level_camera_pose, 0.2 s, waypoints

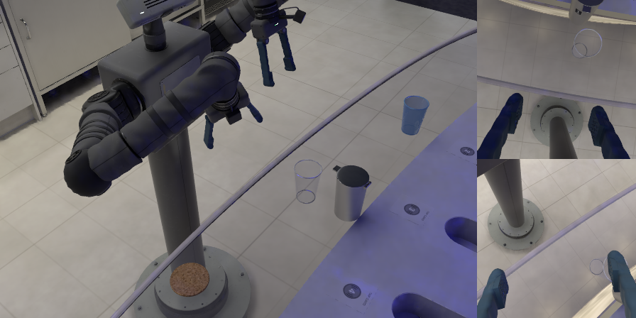R -40 764 986, 8 89 45, 89 -27 38, 124. L 86 735 1191, 19 97 -17, -64 -1 -77, 84. Camera 1063, -2 66 75, 100 4 0
R490691496508589545589473538124 L521684548519597483436499423084

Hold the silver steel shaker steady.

R498698494515582555593469521124 L524688543526594478436499423047
